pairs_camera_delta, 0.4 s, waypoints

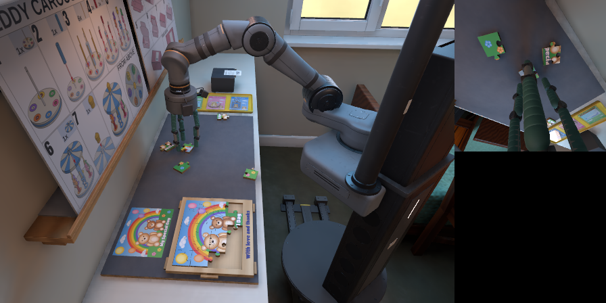R -145 -32 1009, 0 79 61, -99 -7 10, 57. Base. Camera 633, 1 -79 -61

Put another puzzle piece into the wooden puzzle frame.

position x=+0 y=+8 z=+6 rotation rx=+0.5 ry=-0.1 rz=+0.3 | base forward=+0 left=+0 turn_left=+0.0
